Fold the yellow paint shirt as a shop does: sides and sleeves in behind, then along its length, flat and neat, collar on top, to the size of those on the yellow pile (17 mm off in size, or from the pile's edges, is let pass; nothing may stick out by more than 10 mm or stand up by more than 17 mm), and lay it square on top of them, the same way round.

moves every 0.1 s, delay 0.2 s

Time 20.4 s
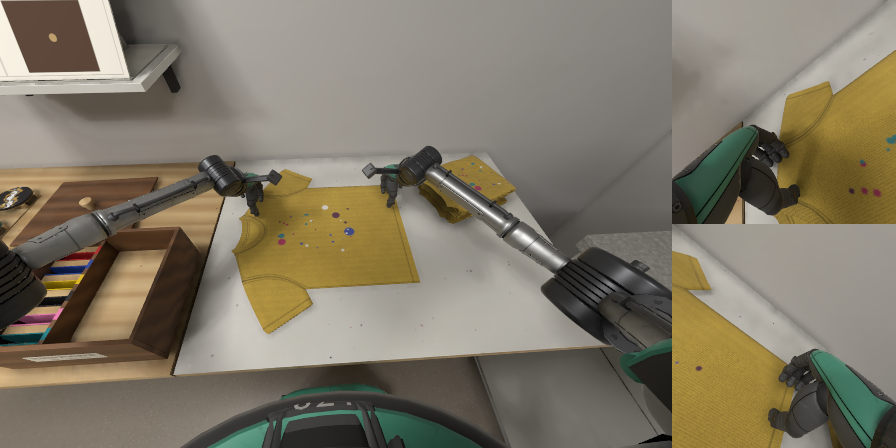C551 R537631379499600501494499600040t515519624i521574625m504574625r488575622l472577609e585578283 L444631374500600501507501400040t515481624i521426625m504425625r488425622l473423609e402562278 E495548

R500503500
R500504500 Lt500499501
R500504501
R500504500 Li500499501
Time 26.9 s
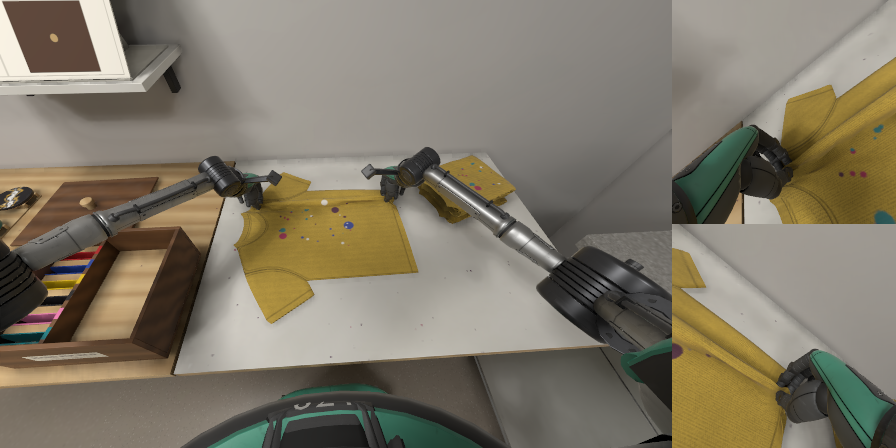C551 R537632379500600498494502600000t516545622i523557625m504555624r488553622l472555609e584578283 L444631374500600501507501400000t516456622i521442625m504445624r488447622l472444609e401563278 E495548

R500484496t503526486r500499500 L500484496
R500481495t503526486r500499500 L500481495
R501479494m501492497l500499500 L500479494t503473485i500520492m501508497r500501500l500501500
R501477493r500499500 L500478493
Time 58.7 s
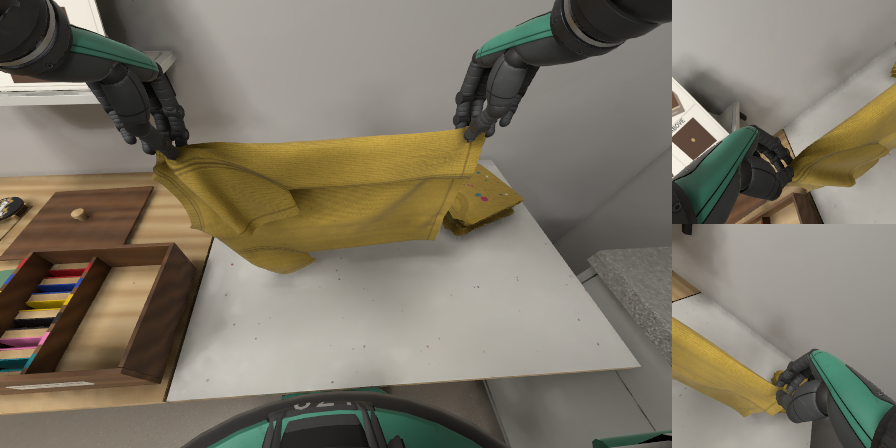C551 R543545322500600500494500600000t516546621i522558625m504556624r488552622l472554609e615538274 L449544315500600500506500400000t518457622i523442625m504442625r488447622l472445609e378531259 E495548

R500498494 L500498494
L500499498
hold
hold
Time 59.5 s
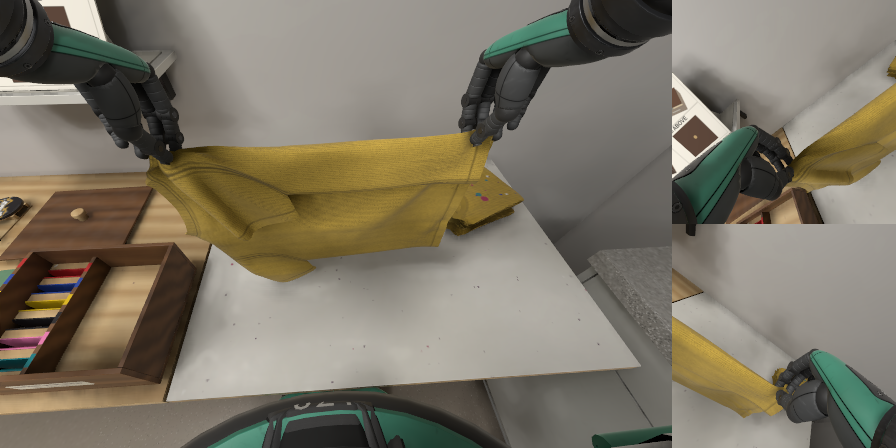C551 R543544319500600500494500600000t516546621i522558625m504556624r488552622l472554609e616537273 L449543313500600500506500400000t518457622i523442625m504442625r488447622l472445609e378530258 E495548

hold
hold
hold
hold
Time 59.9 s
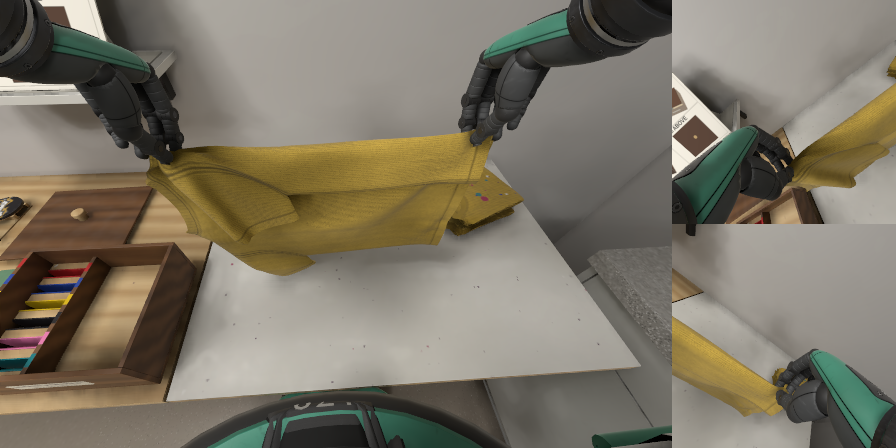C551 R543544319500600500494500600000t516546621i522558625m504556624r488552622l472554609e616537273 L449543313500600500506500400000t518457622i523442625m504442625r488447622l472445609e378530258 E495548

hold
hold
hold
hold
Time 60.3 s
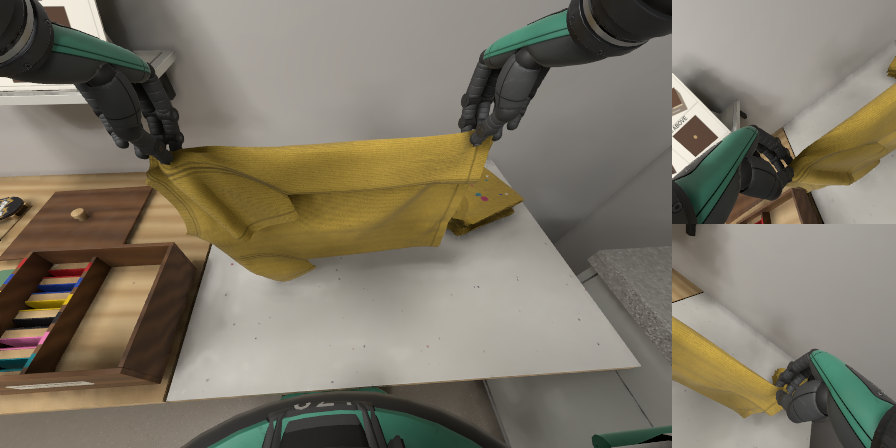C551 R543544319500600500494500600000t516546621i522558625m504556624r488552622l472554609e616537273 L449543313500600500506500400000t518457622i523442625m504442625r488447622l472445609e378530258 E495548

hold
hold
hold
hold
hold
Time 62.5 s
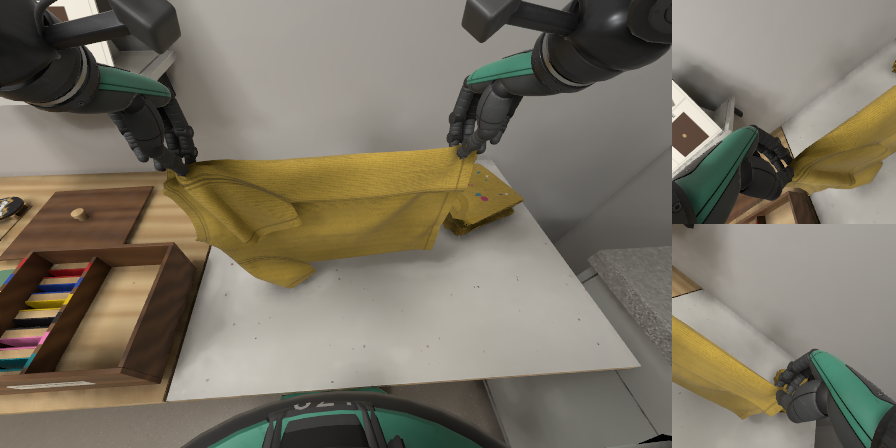C551 R543552324500600500493500600000t516546621i522558625m504556624r488552622l472554609e617540271 L449552318500600500507500400000t518457622i523442625m504442625r488447622l472445609e378534258 E495548

R499505513 L499505514
R499503513 L499504513
R499502514 L499502513
R499502514 L499502513
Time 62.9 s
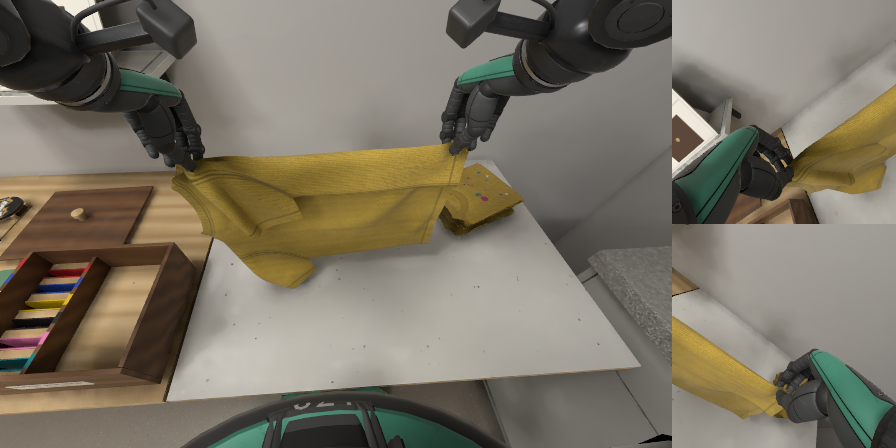C551 R543555330500600500493500600000t516546621i522558625m504556624r488552622l472554609e615542273 L448554323500600500507500400000t518457622i523442625m504442625r488447622l472445609e379535260 E495548

R499502514 L499502514
R499502513 L499502513
R500502512 L499502513
R499502511 L499502512
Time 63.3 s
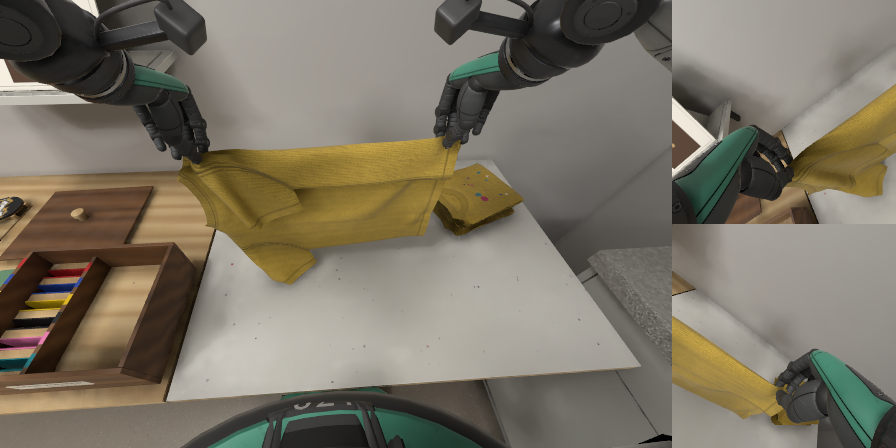C551 R542556335500600500493500600000t516546621i522558625m504556624r488552622l472554609e613543276 L448555329500600500507500400000t518457622i523442625m504442625r488447622l472445609e380536263 E495548

R499502511 L500502511
R499502510 L500502510
R500502510 L499502509
R499501508 L499501508
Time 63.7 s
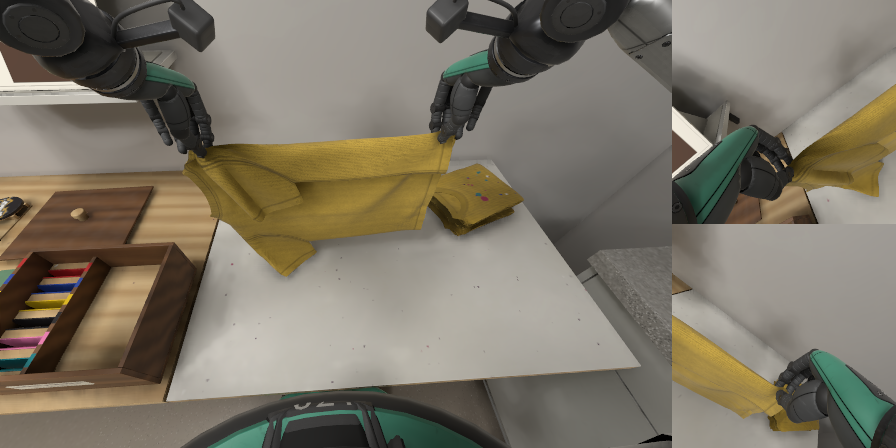C551 R542557340500600500493500600000t516546621i522558625m504556624r488552622l472554609e612544278 L448556334500600500507500400000t518457622i523442625m504442625r488447622l472445609e381537265 E495548

R499501507 L499501507
R500501506 L500501506
R500501505 L500501505
L500500503
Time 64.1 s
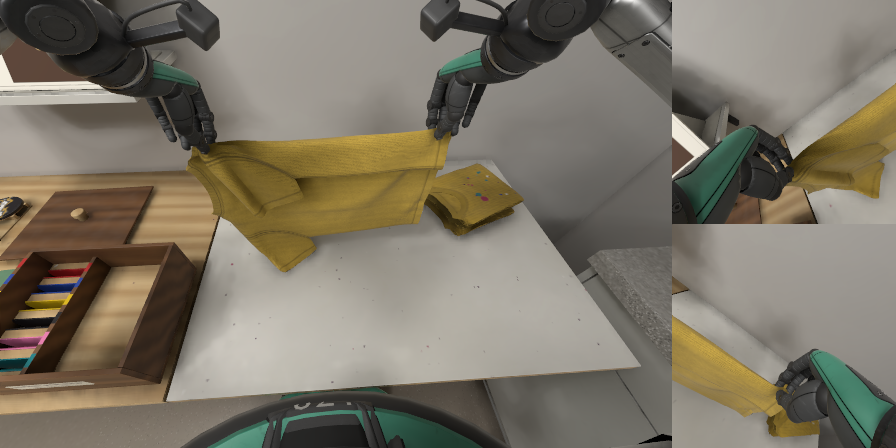C551 R542557343500600500493500600000t516546621i522558625m504556624r488552622l472554609e611545279 L448557337500600500507500400000t518457622i523442625m504442625r488447622l472445609e382537266 E495548

R500500501
hold
hold
hold
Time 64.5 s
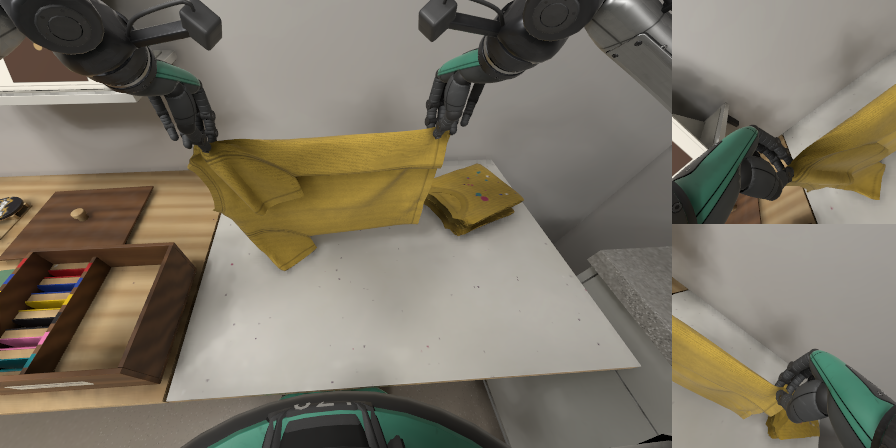C551 R542558344500600500493500600000t516546621i522558625m504556624r488552622l472554609e610545279 L448557338500600500507500400000t518457622i523442625m504442625r488447622l472445609e383537266 E495548

hold
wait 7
R500501502 L500501502
R500503504500500501500 L500503505501501500500
R499505506 L500505507
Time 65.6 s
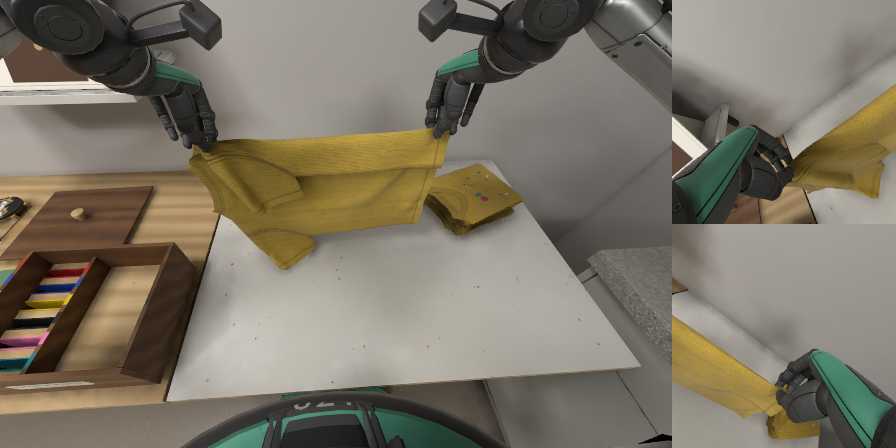C551 R542558345500600500493500600000t516546621i522558625m504556624r488552622l472554609e610545280 L448557338500600500507500400000t518457622i523442625m504442625r488447622l472445609e383538266 E495548

R499505507 L499506508e501499501
R499506508 L499506508
R500506509 L499506509501500500500
R500507510501500500500 L500508509
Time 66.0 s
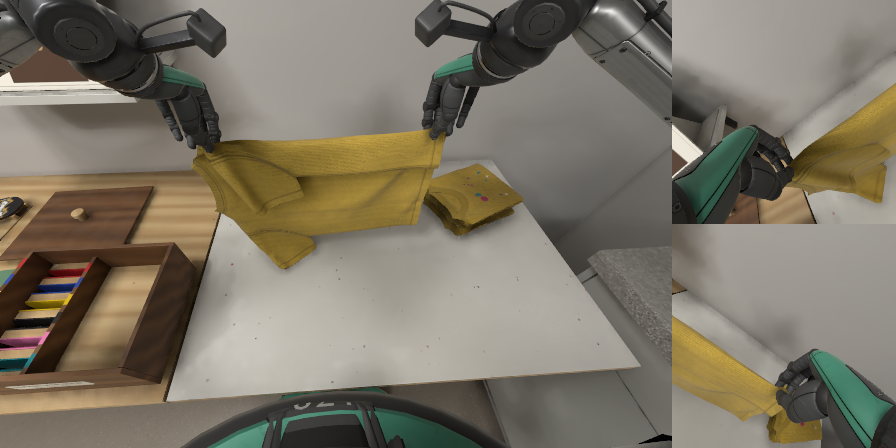C551 R541561348499600500493500600000t516546621i522558625m504556624r488552622l472554609e609546280 L447560342500600501506501400000t518457622i523442625m504442625r488447622l472445609e383538267 E495548

R499507511502500500500 L500508510501500500500
R499509511 L499508511502500500500
R499510511502500500500 L499509512
R499510511502501500500 L499510512502500500500
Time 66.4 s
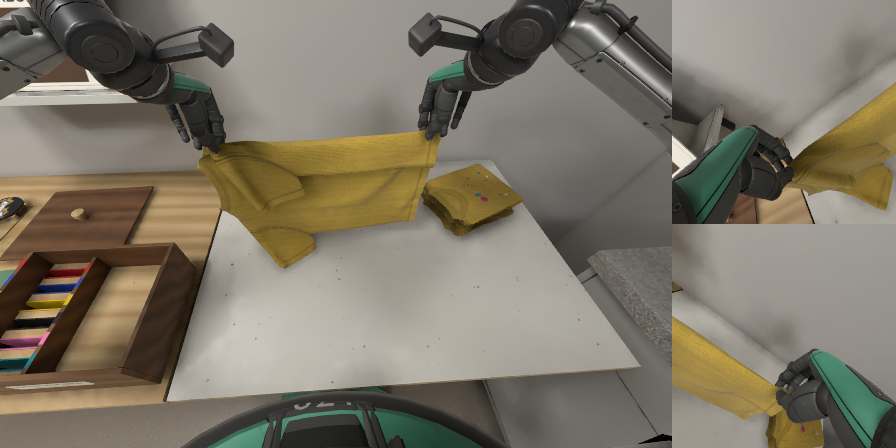C551 R541563352499600502493498600000t516546621i522558625m504556624r488552622l472554609e608547281 L447563345500600502506502400000t518457622i523442625m504442625r488447622l472445609e384539268 E495548

R499510512502501500500 L499511511502500500500
R499511512503500500500 L499511511503500500500
R499512512504500500500 L500511511503500500500
R499512511504500501500 L500512512504500500500
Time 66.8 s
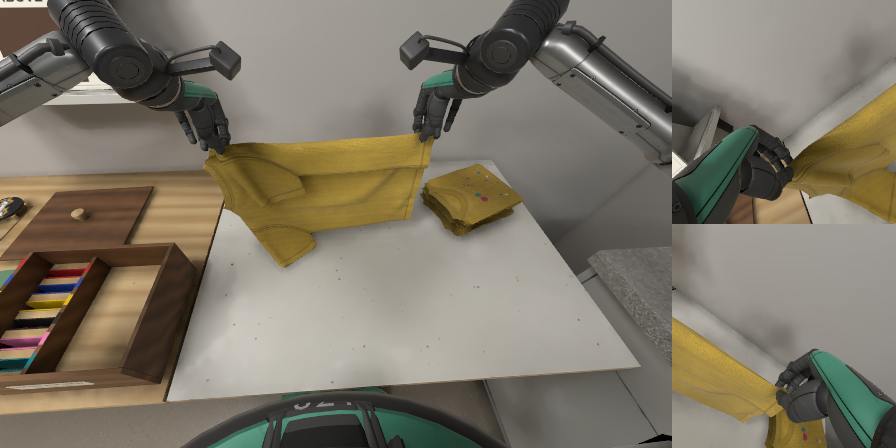C551 R541568357500600505494495600000t516546621i522558625m504556624r488552622l472554609e607549282 L447567350500600505506505400000t518457622i523442625m504442625r488447622l472445609e385541269 E495548

R499512511504500501500 L499513512504500500500
R500513511504500500500 L499513511505500500500
R499514511505500500500 L499513511505500500500
R499514511505500500500e501503498 L499514511505500500500
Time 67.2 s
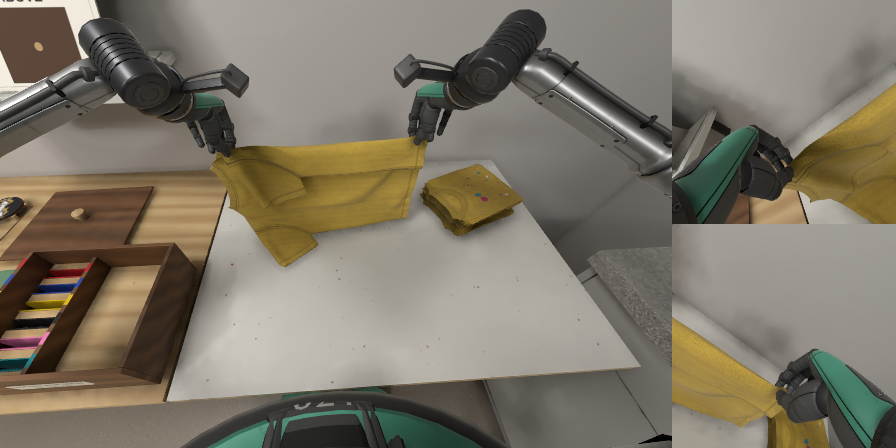C551 R540573362499600510494490599000t516546621i522558625m504556624r488552622l472554609e607552281 L447573356500599510506510401000t518456622i524442625m504442625r488447622l472445609e385544269 E495548

R499513511505500501500 L499513511505500500500
R500513511505500501500 L499513511505500501500
R500513511505500500500 L500513511505500501500
R499513511505500500500 L500513510505500500500
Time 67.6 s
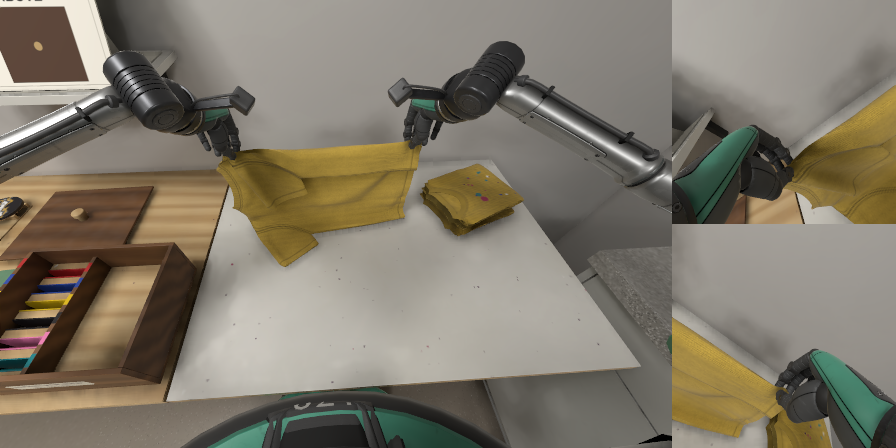C551 R540579366498599517494483598000t516546621i522558625m504556624r488552622l472554609e607554280 L446578360499599517506517402000t518456622i524441625m504442625r488447622l472445609e386547269 E495548

R499513510504500500500 L499513510504500500500e501503500
R499514509504500501500 L499513510504500500500t502474486
R500512509504500501500 L500512509504500500500
R500512509504500500500 L500512508504500500500
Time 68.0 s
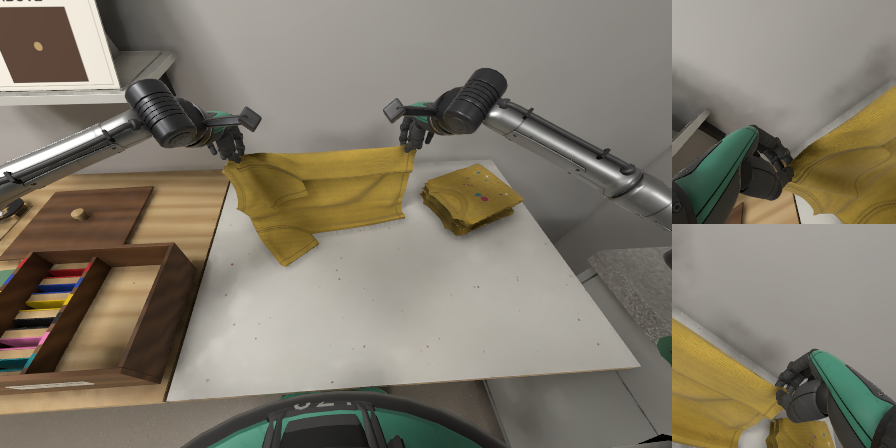C551 R540584371498597522494478597000t516546621i522558625m504556624r488552622l472554609e606556280 L446584365499597523506523403000t518456622i524441626m504442625r488447622l472445609e387549269 E495548

R499511508504500500500 L499511508504500500500
R499511507504500500500 L499511508504500500500
R499510507504500500500 L499511507504500500500r500501500
R500509507503500500500 L500510506503500500500
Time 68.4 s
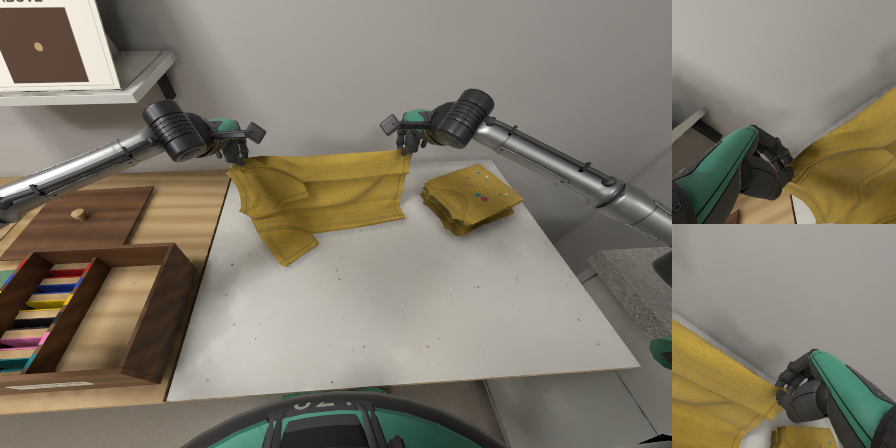C551 R539589375498596528494472596000t516546621i522558625m504556624r488552622l472554609e605559280 L446589369499596528506528404000t518456622i524441626m504442625r488447622l472445609e388552269 E495548

R500509506503501501500 L500508506503500500500
R500508505503500501500 L500507505503500500500
R500508505503500500500 L500507504503500500500
R500506505 L499506504
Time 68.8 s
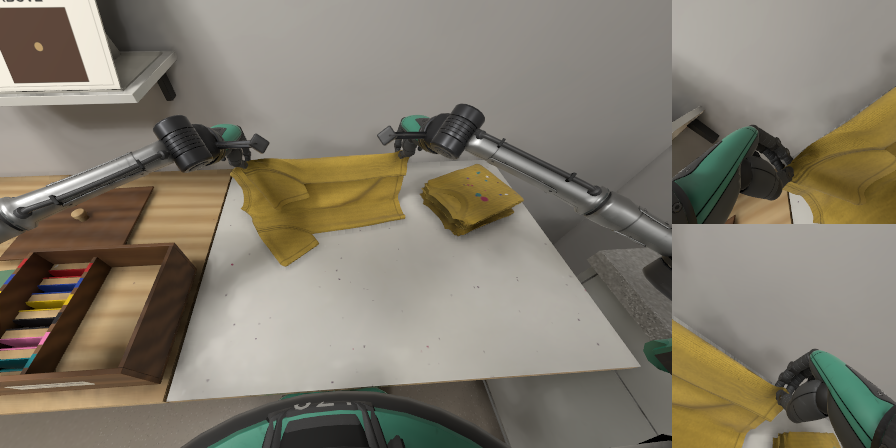C551 R539593377497595532494468595000t516546621i522558625m504556624r488552622l472554609e604561280 L446592372498595532505532405000t518456622i524441626m504442625r488448622l472445609e389554269 E495548

R499505503502500500500 L499505504502499501500
hold
R500501500 L501501500501500500500
hold
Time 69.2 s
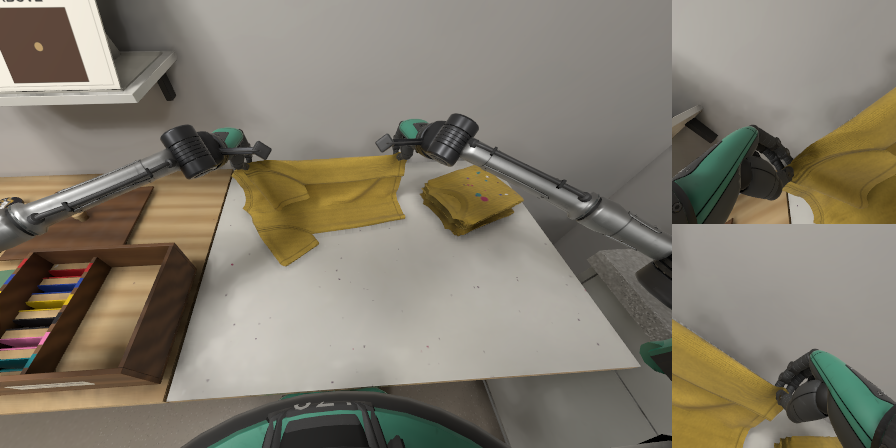C551 R539595379497594534494466594000t516546621i522558625m504556624r488552622l472554609e603562279 L445595373497594534506534406000t518456622i524441626m504442625r488448622l472445609e389555270 E495548

hold
hold
hold
hold
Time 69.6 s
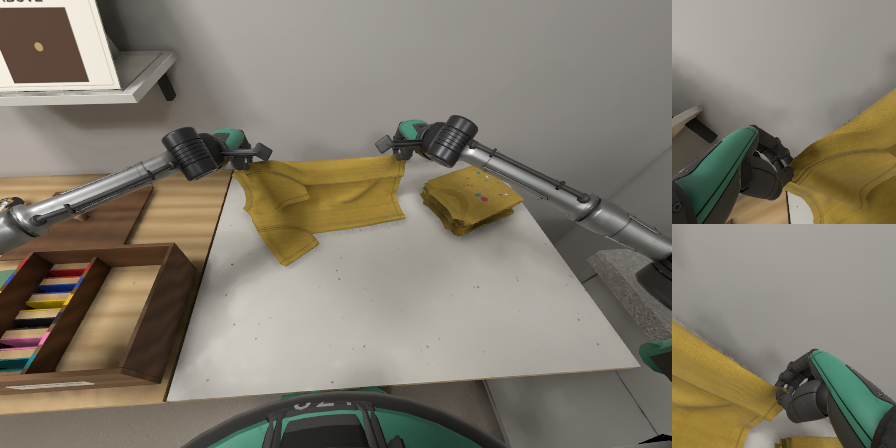C551 R539595379497594534494466594000t516546621i522558625m504556624r488552622l472554609e603562280 L446595373498594535506535406000t518456622i524441626m504442625r488448622l472445609e389555270 E495548

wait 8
R500501499 L500501499
R501503499 L500503497
R501504498 L500505496500499500500
R501505498501500500500 L500505495501499500500
R500505497502499500500 L501506494
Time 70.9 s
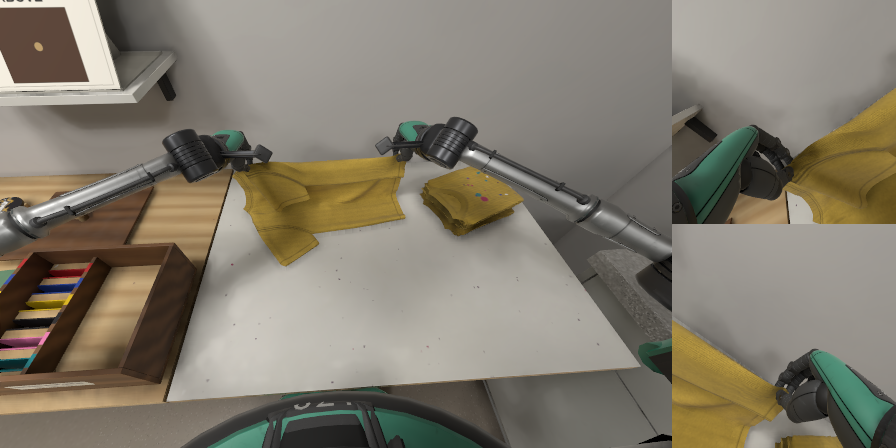C551 R539597379498594534494466594000t516546621i522558625m504556624r488552622l472554609e603563279 L446596372498594535506535406000t518456622i524441626m504442625r488448622l472445609e389556269 E495548

R500506497502499500500 L501506493502499500500
R501506496502499500500 L501506492
R501506495502499500500 L501506491502499501500
R501505495502498500500 L501506490502498501500
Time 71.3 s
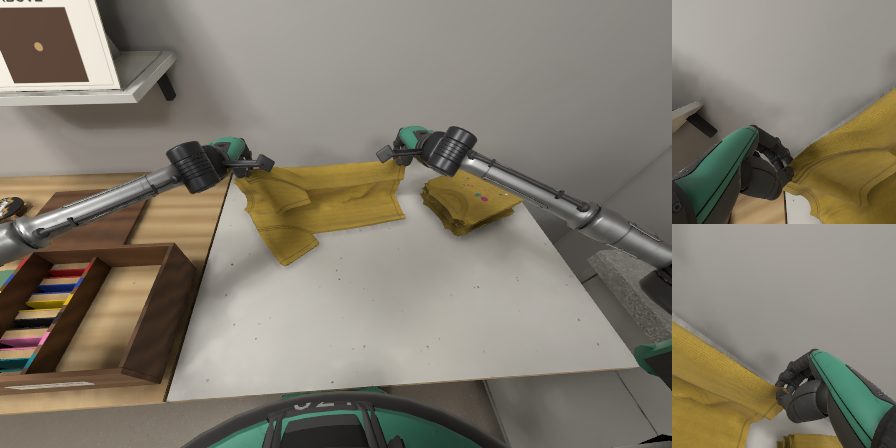C551 R540599377497593537493463593000t516546621i522558625m504556624r488552622l472554609e604564277 L446599369497593537508537407000t518456622i524441626m504442625r488448622l472445609e388558267 E495548

R501505495502498501500 L502505489502498500500
R502504494502498501500 L502504489502498500500
R501503493502498500500 L502504488502498500500e497500496
R501503492502498500500 L501503488502498501500
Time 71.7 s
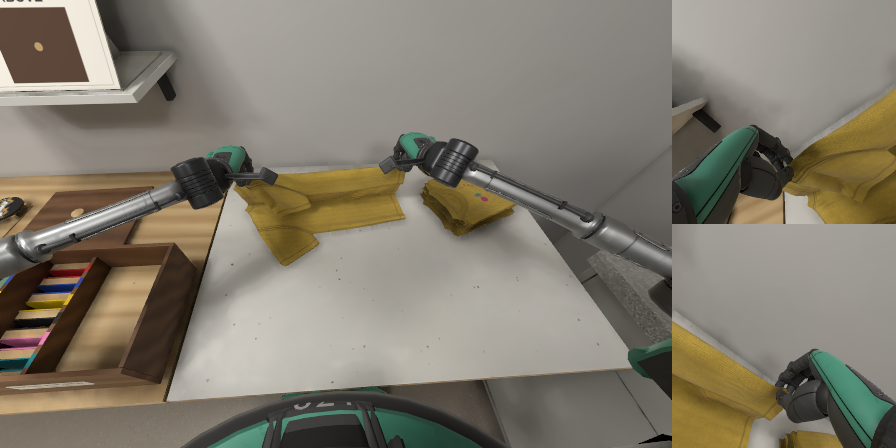C551 R540601375495592539490460591000t516546621i522558625m504556624r488552622l472554609e606564275 L447601365496592540510540409000t518456622i524441626m504442625r488448622l472445609e388559265 E495548

R501503491503498500500 L501502487502498500500
R502503491 L502502486502498500500
R501503490502498501500 L502502486503498500500
R501502490502498501500e507496493 L502502486
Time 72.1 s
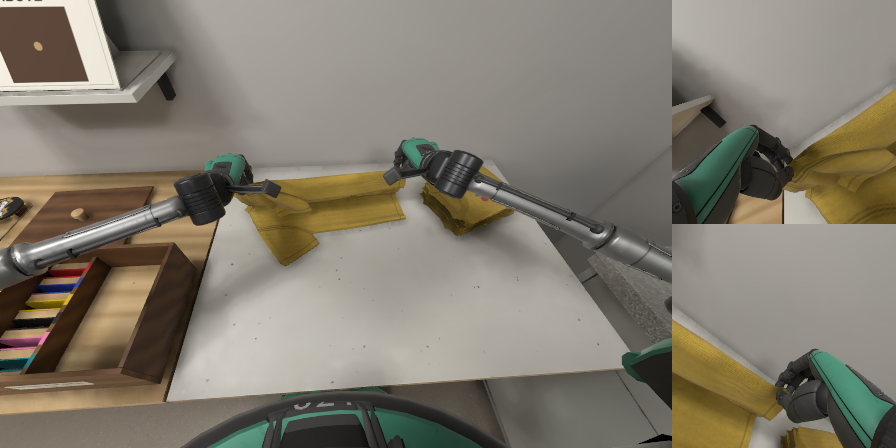C551 R540602372495591542488458590000t516546621i522558625m504556624r488552622l472554609e608564271 L447602360494591542512542410000t518456622i524441626m504441625r488448622l472445609e386560263 E495548

R501503490503498500500e507496493 L502502486502499501500
R502502491 L502503487502499501500
R501503491502499501500 L502503488502499500500
R501503491 L501502488502499500500
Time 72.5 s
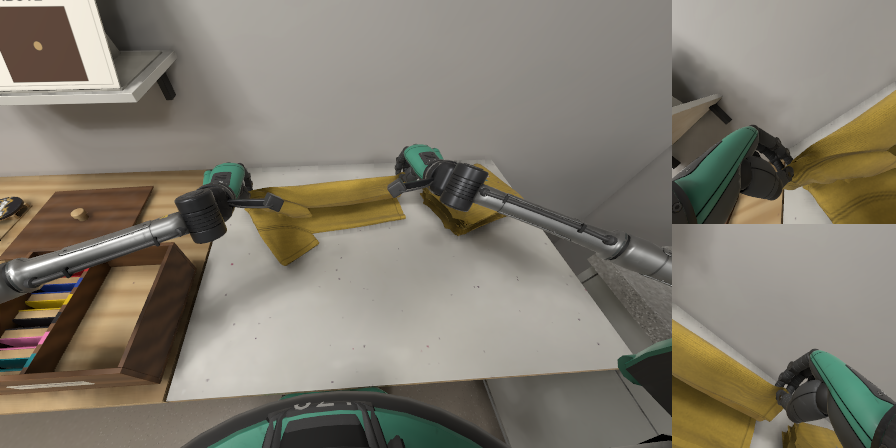C551 R541603369493589545486454588000t516546621i522558625m504556624r488552622l472554609e611563268 L448602355493589545513546412000t518456622i524441626m504441625r488448622l472445609e385561260 E495548

R501503491502500500500 L501502488
R501502491502500500500 L501502490502499501500
R501502492 L501502491m501511495
R501502493501499500500 L501502491501500500500
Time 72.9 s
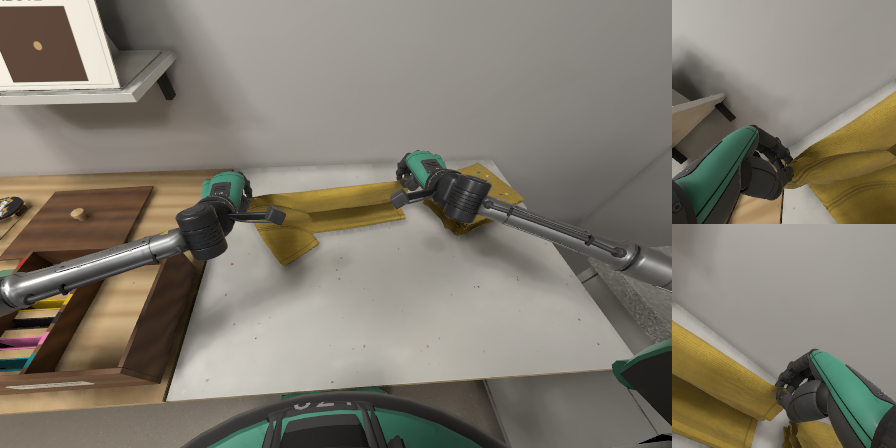C551 R541604365492588547486452587000t516546621i522558625m504556624r488552622l472554609e613563266 L448603351492588547514548413000t518456622i524441626m504441625r488448622l472445609e384562258 E495548

R502502494501499500500 L501501492501500500500
R501501494 L501502494m500511495
R500501495501500500500 L500502495501500500500
L500501497
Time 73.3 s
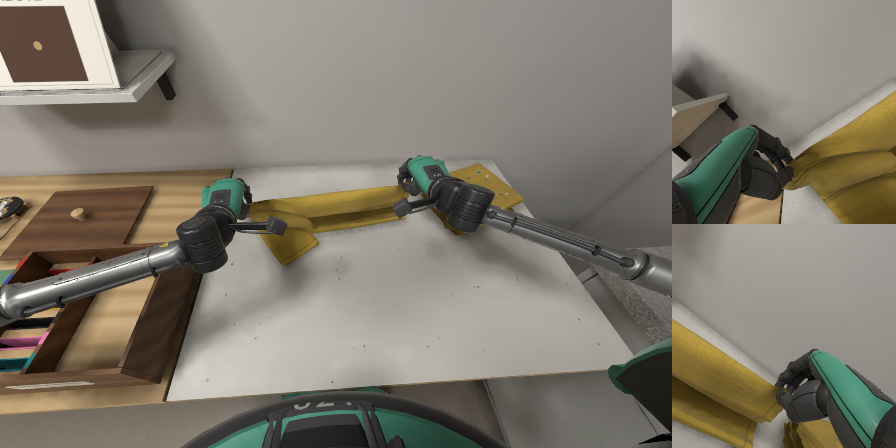C551 R542605362492587548486451586000t516546621i522558625m504556624r488552622l472554609e614562263 L449604347492587549514549414000t518456622i524441626m505441626r488448622l472445609e384562256 E495548

R501500499
hold
hold
R500500500
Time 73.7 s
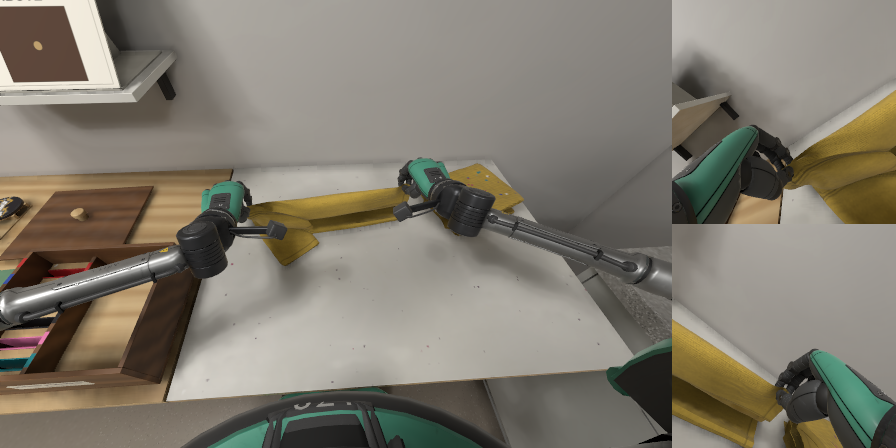C551 R542605362492587549486450586000t516546621i522558625m504556624r488552622l472554609e614562263 L449605347492587549514550414000t518456622i524441626m504441626r488448622l472445609e384562256 E495548

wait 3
R500501498 L500501498
R500503497 L501502497500499500500
R501504496 L501503496
R501504496 L501504495
R501505495 L500505495
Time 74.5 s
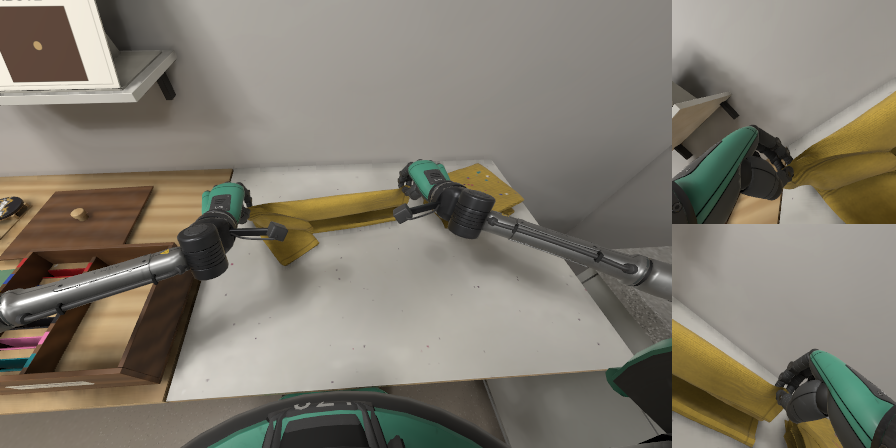C551 R542606361492587549486450586000t516546621i522558625m504556624r488552622l472554609e615562262 L449605346491587549515550415000t518456622i524441626m504441626r488448622l472445609e384563256 E495548

R500505494 L501506494
R500506494 L501506494
R501507494500500501500 L501506494
R501507493 L501506494
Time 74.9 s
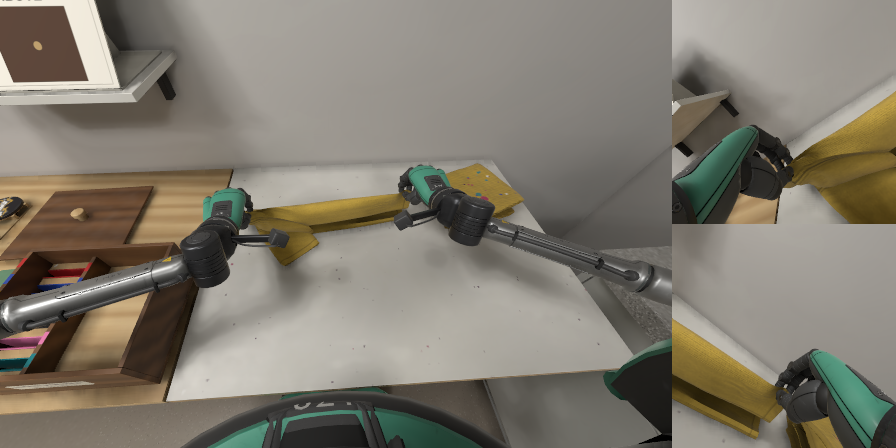C551 R542609359492587549486450586000t516546621i522558625m504556624r488552622l472554609e615563261 L449608344491587549515550415000t518456622i524441626m504441626r488448622l472445609e384564255 E495548

R501507493 L501507493
R501508492 L501508492e500500498
R501509492 L501509492e500500498
R501510492 L501508493e500501498
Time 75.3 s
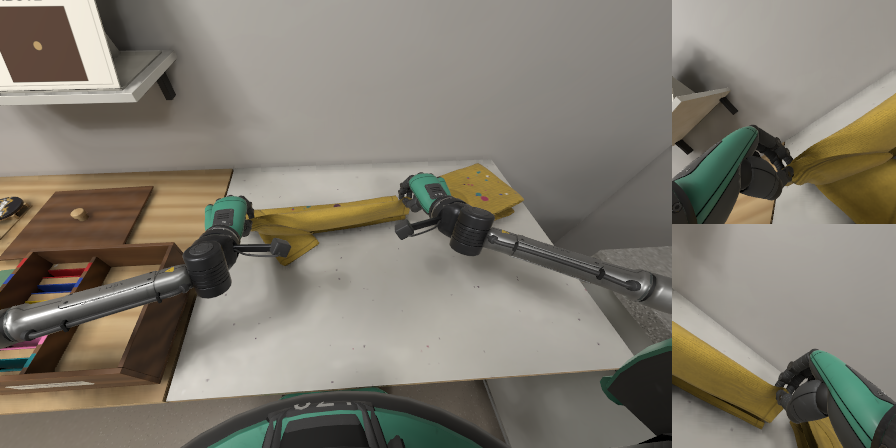C551 R542612356491587549486450586000t516546621i522558625m504556624r488552622l472554609e615563259 L450611341491587549515550414000t518456622i524441626m504441626r488448622l472445609e384565254 E495548

R501510492 L501510492
R502510492 L502510492
R502510492 L502510491
R502510492 L501510491
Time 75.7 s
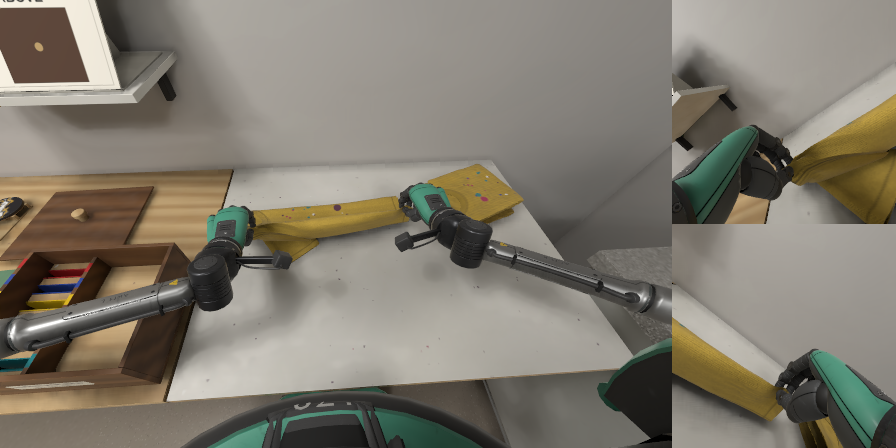C551 R543616353491587549486450586000t516546621i522558625m504556624r488552622l472554609e616564257 L450615338491587549515550415000t518456622i524441626m504441626r488448622l472445609e384566253 E495548

R502510491 L501509491
R502509491 L501510491
R501510490 L502509490
R501509490 L502509490
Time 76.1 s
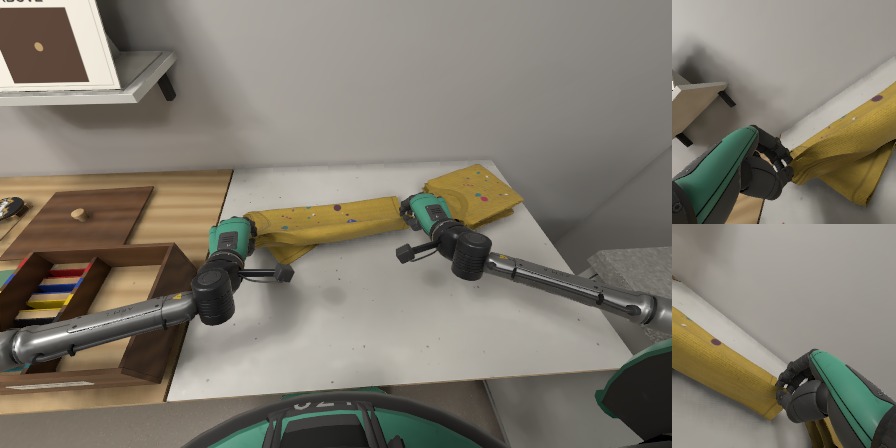C551 R544620349491587549486450586000t516546621i522558625m504556624r488552622l472554609e616565255 L451619334491587549515550415000t518456622i524441626m504441626r488448622l472445609e384567251 E495548

R502509490 L502509490
R502508490 L502508490
R502508490 L502507490
R501507490 L502506490
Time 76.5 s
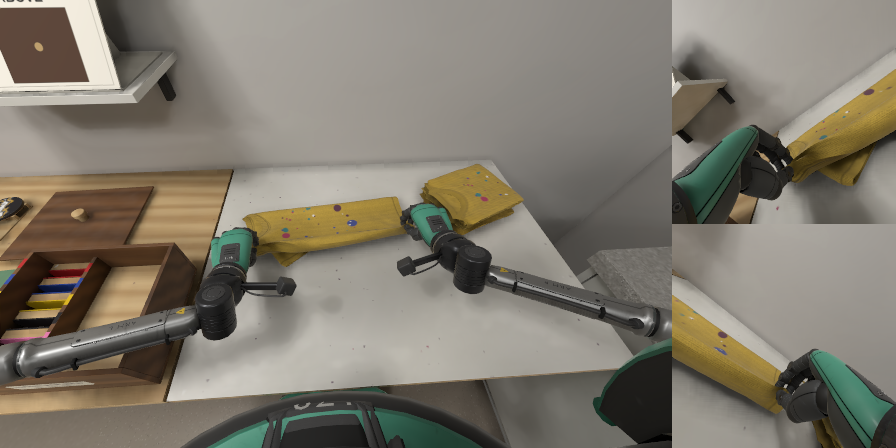C551 R544624345491587549486450586000t516546621i522558625m504556624r488552622l472554609e617565253 L451623330491587549515550415000t518456622i524441626m504441626r488448622l472445609e384569249 E495548

R502506490 L501506490
R502505490 L501506490
R502505490 L502505490
R501505491 L502504491
